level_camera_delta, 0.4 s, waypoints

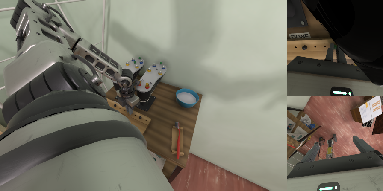R 431 264 -131, 0 100 0, 53 0 -85, 110. L -73 488 389, 0 100 0, 72 0 -70, 11. Base. Head 58 44. Camera 527, 0 70 72, 100 0 0

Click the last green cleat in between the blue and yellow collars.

R500500500 L512364517501492500489 B500500500
